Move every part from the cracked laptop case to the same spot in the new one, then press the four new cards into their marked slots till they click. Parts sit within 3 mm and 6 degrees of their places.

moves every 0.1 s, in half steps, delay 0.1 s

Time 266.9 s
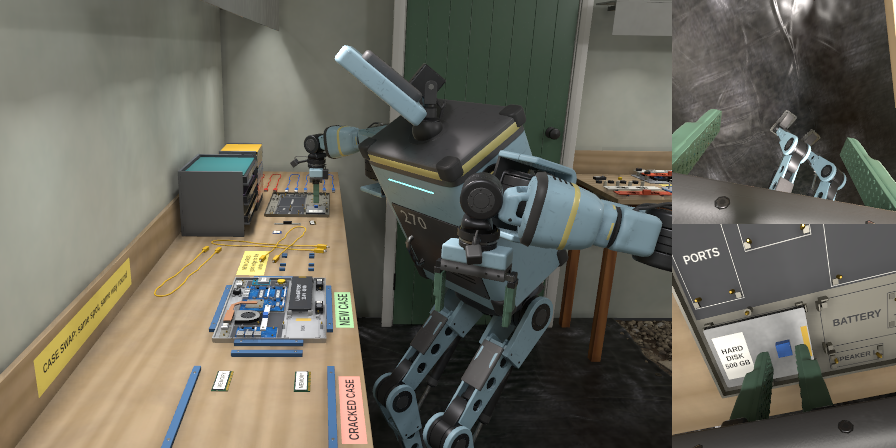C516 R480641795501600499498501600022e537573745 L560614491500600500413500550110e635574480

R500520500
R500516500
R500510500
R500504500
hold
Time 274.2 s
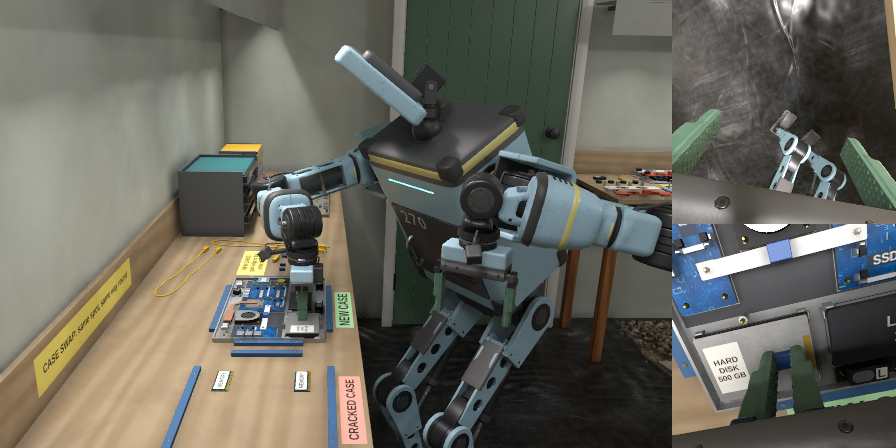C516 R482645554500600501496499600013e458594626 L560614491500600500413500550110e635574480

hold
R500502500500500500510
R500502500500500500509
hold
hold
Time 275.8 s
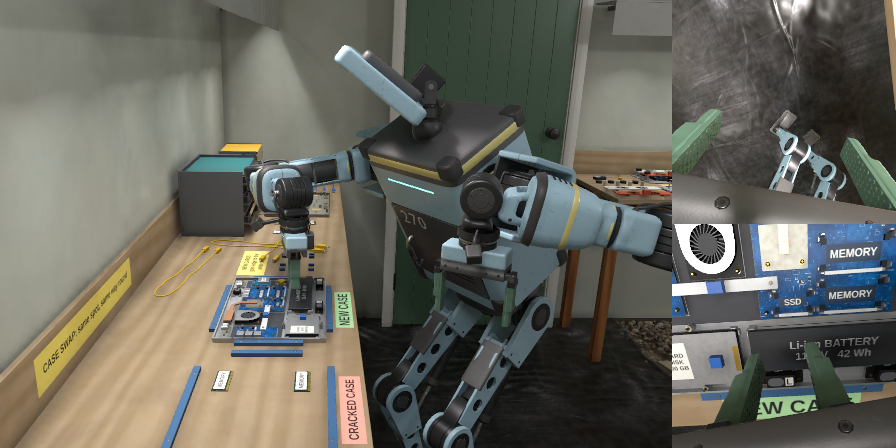C516 R475634577499600500478499598038e450588646 L560614491500600500413500550110e635574481

R474492601500476500500
R474492601501476502500e500484611
R475492600503478500500
R477494599502478499500
R479496602502476499500
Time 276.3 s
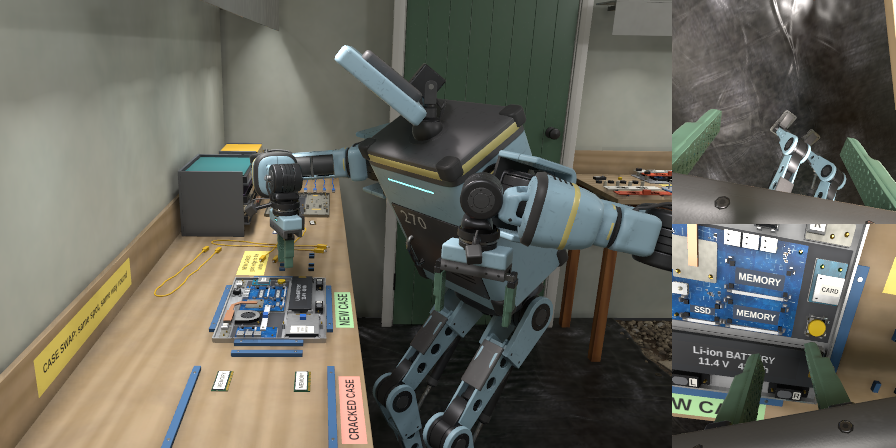C516 R468631604499600501457499590038e449586675 L560614491500600500413500550110e635574481

R478496603500476500500
R479496602501476502500
R482498602501476502500
R483498604502476499500
R483498604502478499500
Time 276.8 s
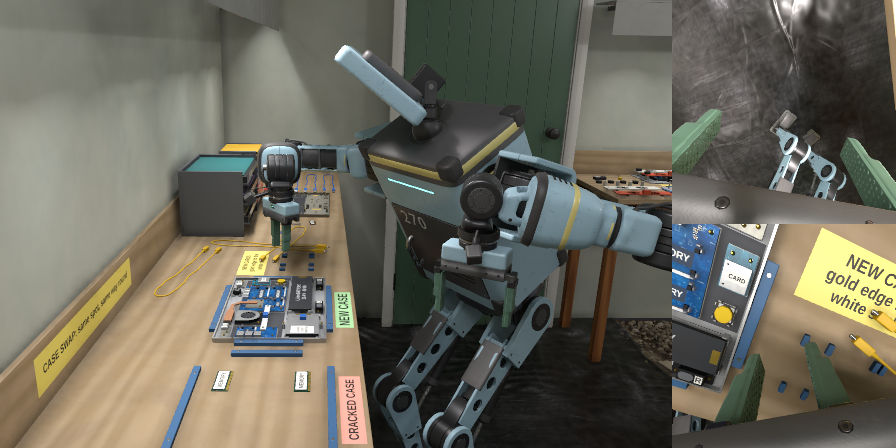C516 R462631633499600500437499578038e460582706 L560614491500600500413500550110e635574481

R485500605501476502500
R486500604501476502500
R486500604500476500500
R487500605500476500500
R490502606502476499500e595476553
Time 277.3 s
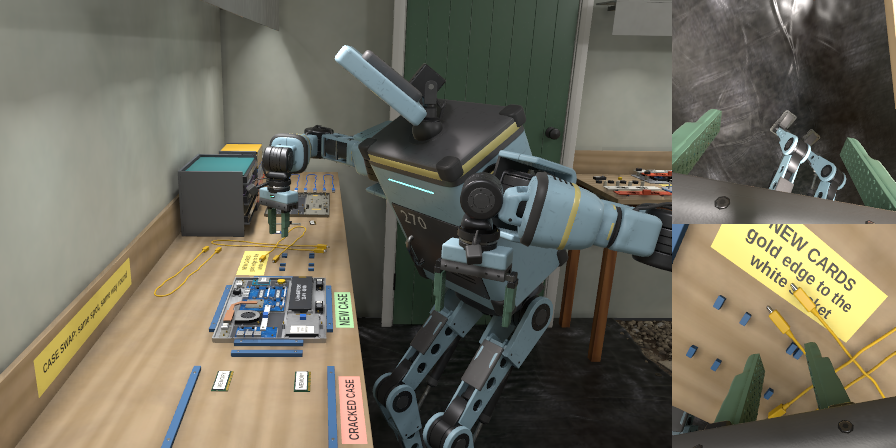C516 R458631661500600500422500562038e484575731 L560614491500600500413500550110e635574481

R492504604503476500500e590484541
R490504603501476502500
R493504603500476500500
R495506605500476500500
R496506606503476500500e569488513
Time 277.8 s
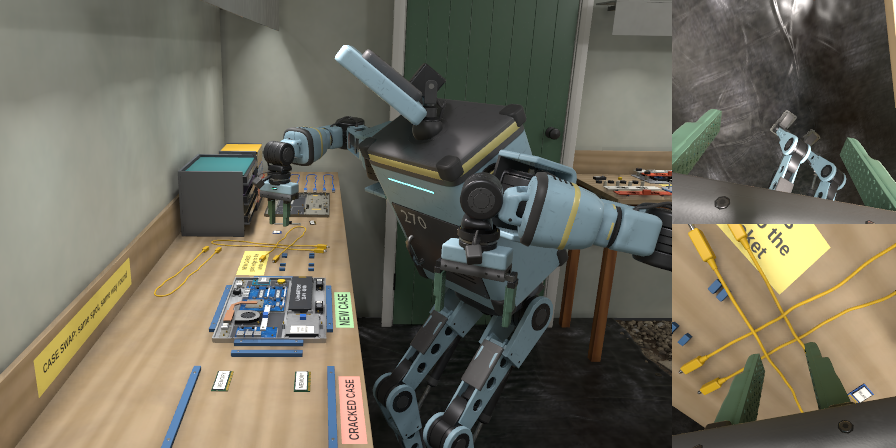C516 R456632690500600500410500543038e509568742 L560614491500600500413500550110e635574481

R497506605503476500500e563492509
R499506603500476500500e555494506
R500508602500476500500e548496504
R500508605501476502500e538498502
R502510604503476500500e533500501
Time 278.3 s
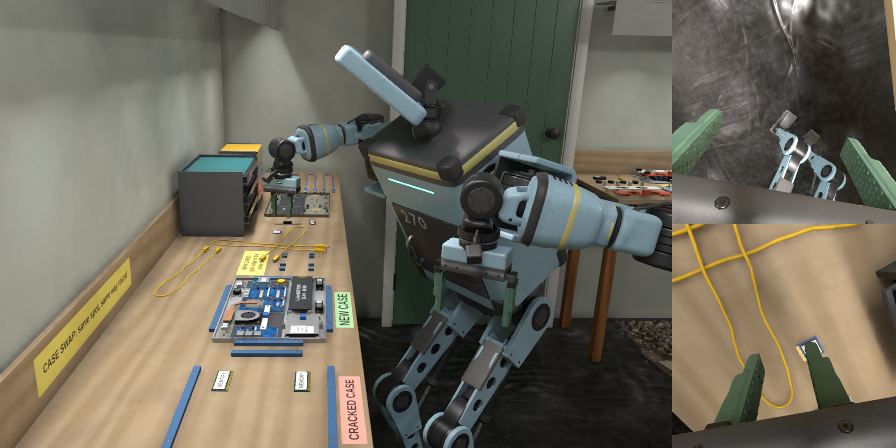C516 R456634719500600500402500522038e526566745 L560614491500600500413500550110e635574481

R503510602502476499500e524502500
R505510601500476500500
R505512595500478500500
R504520573503482500500
R503526550503488500500
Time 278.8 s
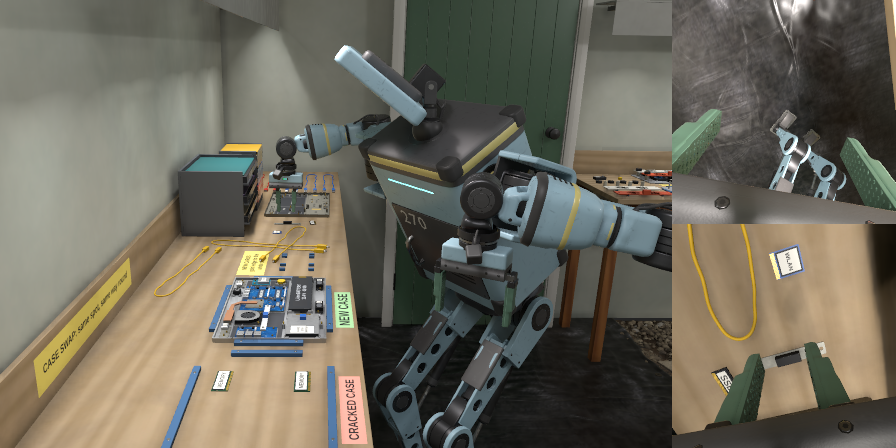C516 R457637746500600499400500501038e532566745 L560614491500600500413500550110e635574480

R501524526
R499520508500498500500
R498512501
hold
hold
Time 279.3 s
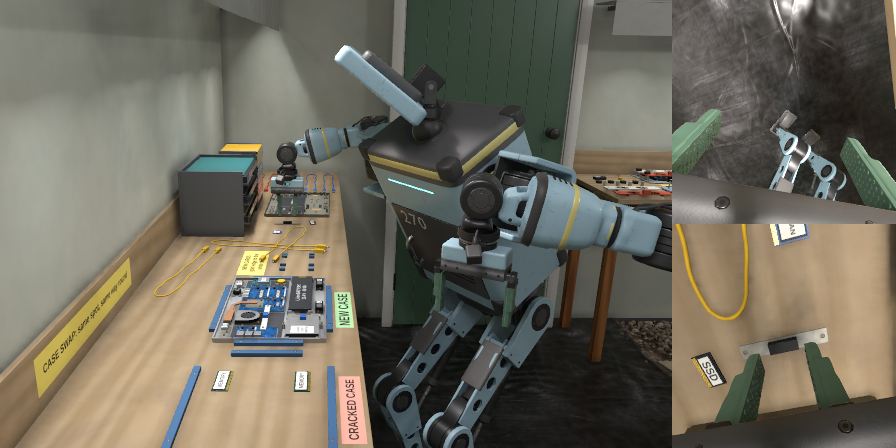C516 R457642751500600500400500496038e531567745 L560614491500600500413500550110e635574480

R502512499
R502522499
R500524500e498512501
R500522500
R500518500
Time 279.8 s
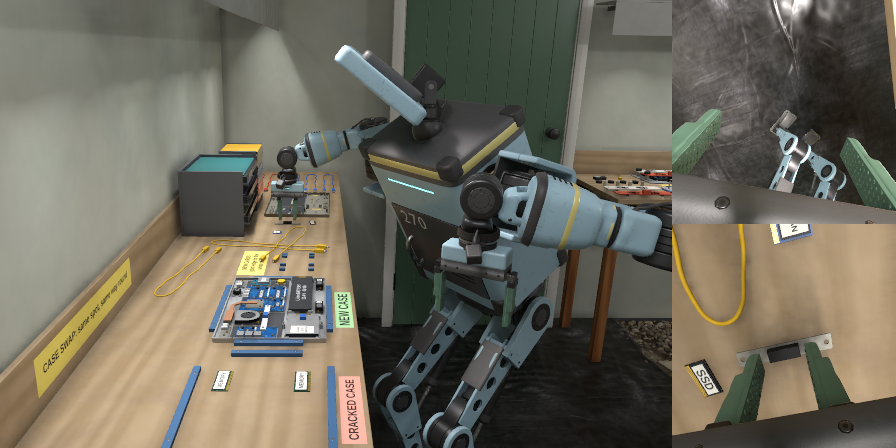C516 R457646750500600500400500496038e531569745 L560614491500600500413500550110e635574480

R500514500
R500508500
hold
R500500500
R500500500500500500487
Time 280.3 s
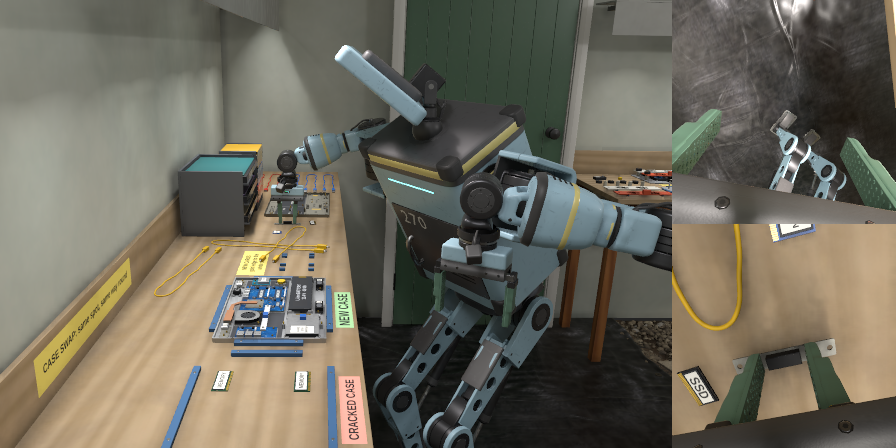C516 R457649750500600500400500497038e530570745 L560614491500600500413500550110e635574481

hold
hold
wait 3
R500488500
R500474500
R502458499
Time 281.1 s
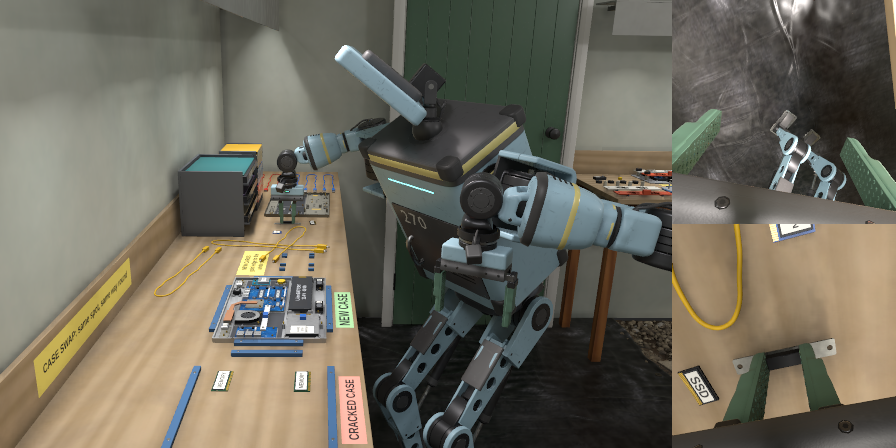C516 R457648750500600500400500496029e530569745 L560614491500600500413500550110e635574481

R501446492
R497450460e507492499
R495464423
R494476403
R495484396
